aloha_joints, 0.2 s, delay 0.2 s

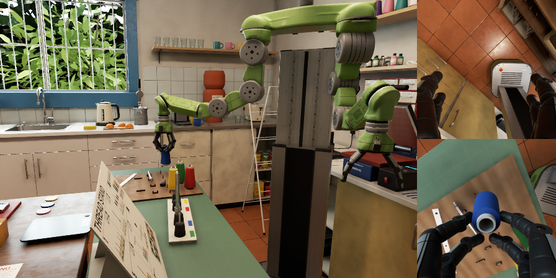R joints 81 1 50 50 136 125 -53, 152 -660 157, 0 0 -100, -31 95 -1, 34, tips 18 -25 147, 18 25 146, -18 11 143, -18 -11 143. L joints 18 -39 64 90 64 -153 136, 357 286 208, 0 0 -100, 0 -100 0, 126, tips 18 74 147, 18 -74 147, -18 -74 147, -18 74 147. Torso joints 847. Base. Camera 1312 240 484, -86 -47 -18, -48 88 1
[0.315, -0.674, 1.109, 1.564, 1.114, -2.662, 2.371, 1.00, 0.018, 0.074, 0.147, 0.018, -0.074, 0.147, -0.018, -0.074, 0.147, -0.018, 0.074, 0.147, 1.418, 0.025, 0.866, 0.868, 2.377, 2.182, -0.924, 0.27, 0.018, -0.025, 0.147, 0.018, 0.025, 0.146, -0.018, 0.011, 0.143, -0.018, -0.011, 0.143, 0.847, 0.000, 0.000, 0.000]

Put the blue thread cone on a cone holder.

[0.313, -0.676, 1.110, 1.565, 1.115, -2.662, 2.372, 1.00, 0.018, 0.074, 0.147, 0.018, -0.074, 0.147, -0.018, -0.074, 0.147, -0.018, 0.074, 0.147, 1.206, -0.203, 1.081, 1.006, 2.223, 2.415, -0.868, 0.16, 0.018, -0.022, 0.146, 0.018, 0.020, 0.146, -0.018, 0.021, 0.146, -0.018, -0.022, 0.146, 0.847, 0.000, 0.000, 0.000]
